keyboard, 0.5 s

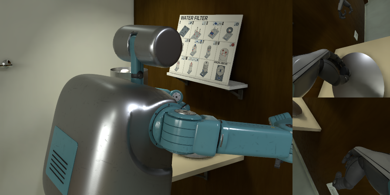R 509 546 1204, 0 100 0, 59 0 81, 20, tips 16 23 106, 17 72 108, 6 43 74. L 233 562 1521, 0 100 1, -97 -1 24, 26, tips 15 -26 124, 24 -68 125, 6 -67 124. Base. Camera 618, 0 23 97, 100 -1 0

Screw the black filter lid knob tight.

L> a1 r1 e42 x15
